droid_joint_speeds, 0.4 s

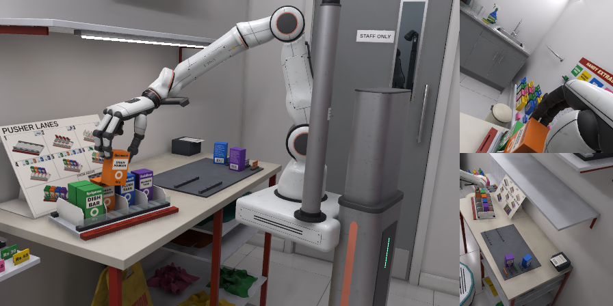R joints -29 7 117 58 54 -120, 445 427 213, 3 31 -95, 6 95 31, 54, tips 21 27 177, 34 103 178, 9 103 178, -14 61 80, -31 59 73. Torso joints 541. Base. Camera -583 1188 513, 61 -76 -22, -77 -63 5

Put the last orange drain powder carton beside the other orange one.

[0.01, 0.14, 0.03, 0.13, 0.02, -0.26, 0.71, 0.000, 0.000, 0.000, 0.000, 0.000, 0.000, 0.000, 0.000, 0.000, 0.000, 0.000, 0.000, 0.000, 0.000, 0.000, 0.000, 0.000, 0.000, 0.000]
